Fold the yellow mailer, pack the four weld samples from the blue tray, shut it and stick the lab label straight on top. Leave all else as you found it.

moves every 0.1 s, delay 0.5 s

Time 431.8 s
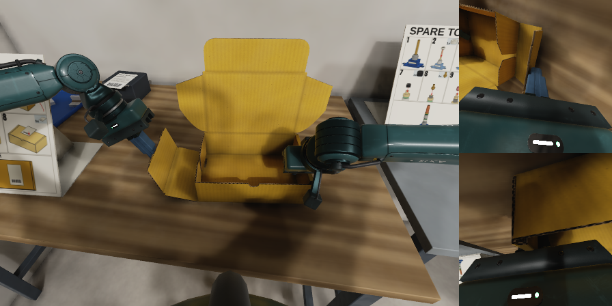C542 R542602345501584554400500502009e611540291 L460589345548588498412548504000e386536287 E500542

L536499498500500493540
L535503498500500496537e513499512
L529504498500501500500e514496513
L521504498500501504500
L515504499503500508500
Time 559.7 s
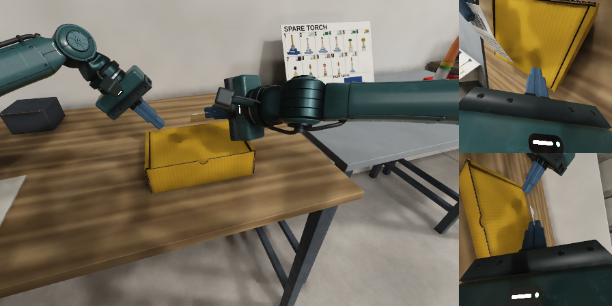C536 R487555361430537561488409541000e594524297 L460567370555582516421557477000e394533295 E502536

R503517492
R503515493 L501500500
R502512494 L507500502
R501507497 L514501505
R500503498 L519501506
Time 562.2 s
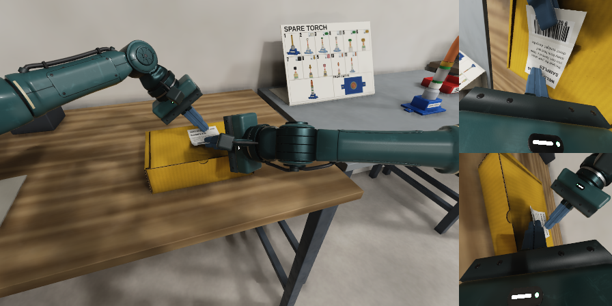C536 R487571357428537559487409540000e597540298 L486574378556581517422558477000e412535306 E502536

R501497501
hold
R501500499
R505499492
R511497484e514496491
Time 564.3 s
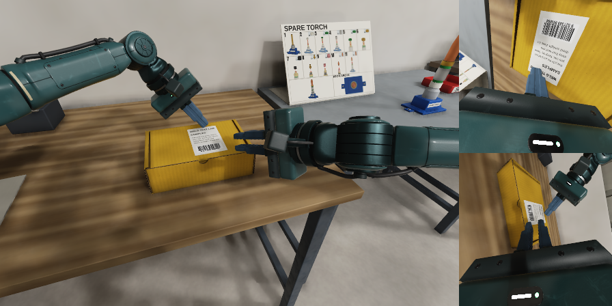C536 R503562343428537560487409540012e613532284 L485570378555582516421557477000e413532306 E502536

R526487508493500498540 L504499487
R520490506494500498537 L502500491
R518493506494500498500 L502501492
R516492505495500498500 L503501491
R515492504495500498500 L503504490
R512494503496499499500 L503509490
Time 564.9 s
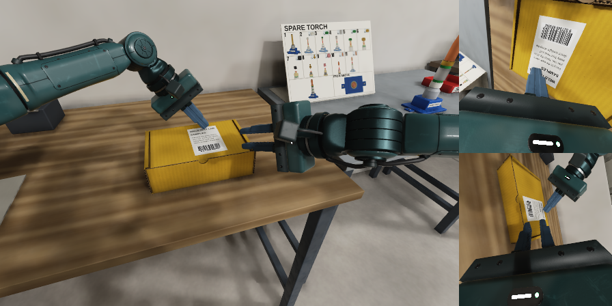C536 R508560344429541557485412545023e615524280 L486571375555582516421557477000e411532305 E502536

R507498502 L502514493
R502500501 L501514497
L500509500
L500505500
L500496500
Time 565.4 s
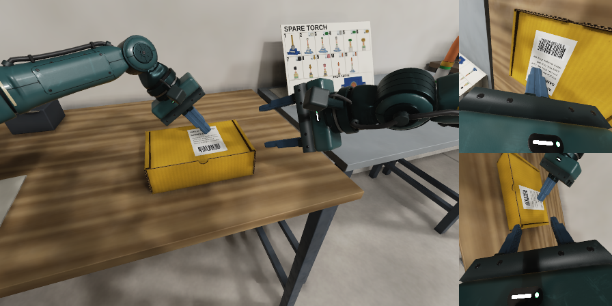C536 R519555348431549553483417554060e616513273 L488572370555582517421557477000e408532304 E502536

L501489496
L504488486
L506494477e490491493
L506504479
L504509486
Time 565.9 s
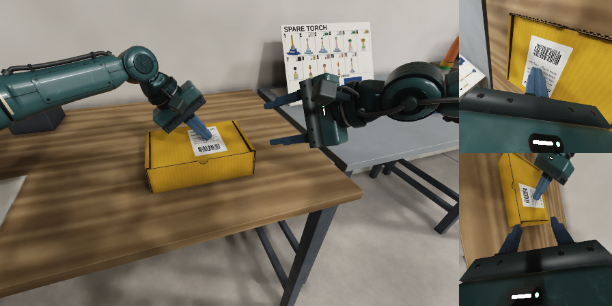C536 R520555348430549552482418554060e616514273 L488574369555582517422558477000e407533304 E502536

L502514493
L501514497
hold
L500504500
L500492500
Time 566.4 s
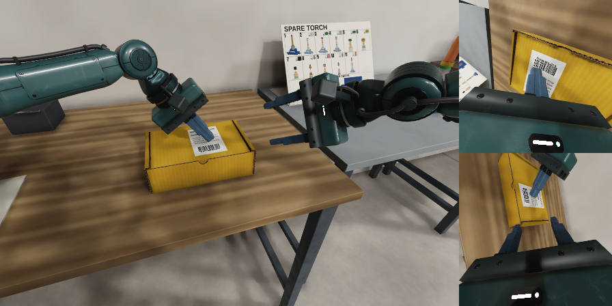C536 R520554348430549552482418554060e616514273 L490571362555582517421557477000e404530301 E502536

L500483500
L501484500
L500494500
hold
hold
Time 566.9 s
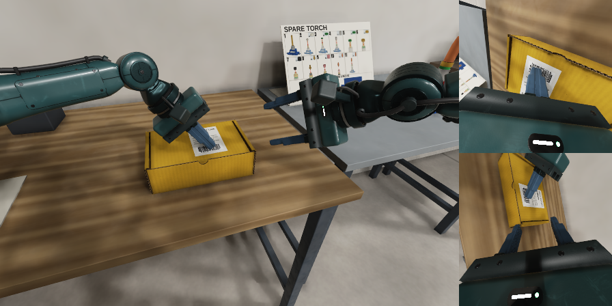C536 R520555348430549552482418554060e616514273 L491574360555582517422558477000e403532301 E502536

L484489492500500501540
L467478484499500502540e476488481
L458473480499500503540
L459477478499500503540
L458480477499500503540
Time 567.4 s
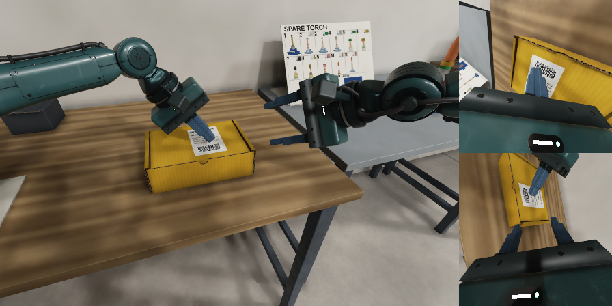C536 R520555348430549552482418554060e616514273 L491569360555582516421557477000e403530301 E502536

L457482475499500503535
L457483475499500503500
L460485476498500503500
L475491485
L491497494499501501500
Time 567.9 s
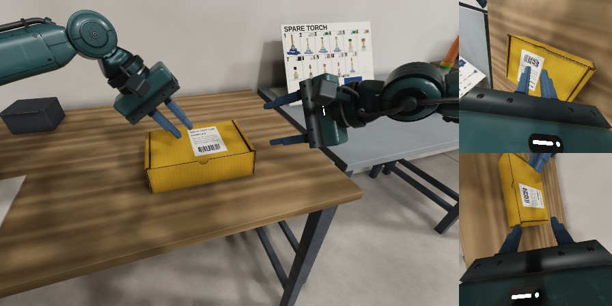C536 R520555348430549552482418554060e616514273 L473559351552584516419554476029e389526289 E502536

hold
hold
hold
hold
hold
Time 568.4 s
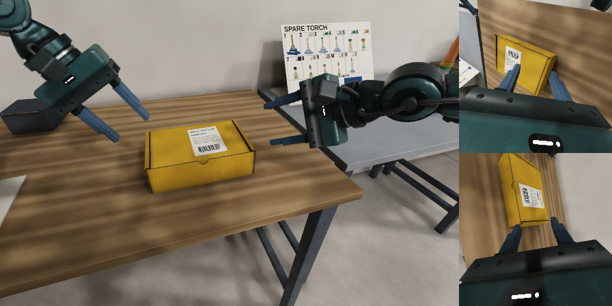C536 R520555348430549552482418554060e616514273 L455552341548586515418551475059e381527279 E502536

hold
hold
hold
hold
hold
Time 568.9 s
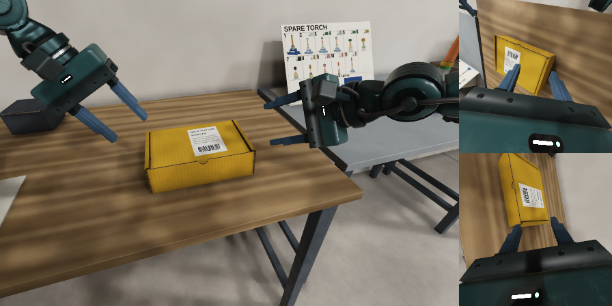C536 R520555348430549552482418554060e616514273 L455552341548586514417550475059e381527279 E502536

hold
hold
hold
hold
hold
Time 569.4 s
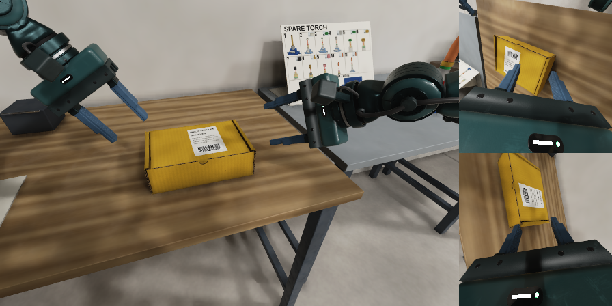C536 R520555348430549552482418554060e616514273 L455552341548587514417550475059e381527279 E502536

done
